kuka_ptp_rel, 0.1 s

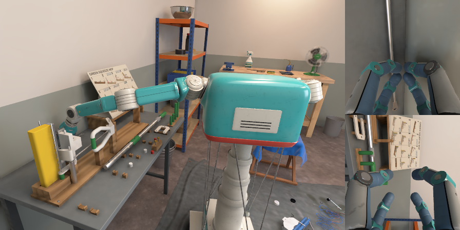R joints 82 34 -96 123 123 26 -4, 307 125 215, 3 100 -3, 71 0 70, 42, tips 0 -28 123, 28 0 123, 0 28 123, -28 0 123. L joints -52 70 29 46 101 -36 -132, -30 949 40, 13 54 -83, -56 74 39, 10, tips 0 12 122, 10 0 121, 0 -11 120, -10 0 121. Torso joints 388. Base. Camera -920 295 584, 93 7 -37, 9 -99 4

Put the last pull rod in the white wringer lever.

R: GRIP(42.1)
L: PTP_REL {A1 1.11, A2 -0.06, A3 -0.27, A4 -1.15, A5 0.03, A6 -0.25, A7 -0.91}
L: GRIP(0.0)
L: SET_thumb({thumb_x 0.0, thumb_y 1.7, thumb_z 1.1})
L: SET_index({index_x 3.0, index_y 0.0, index_z 1.8})
L: SET_middle({middle_x 0.0, middle_y -2.2, middle_z 1.4})
L: SET_ring({ring_x -3.0, ring_y 0.0, ring_z 1.8})
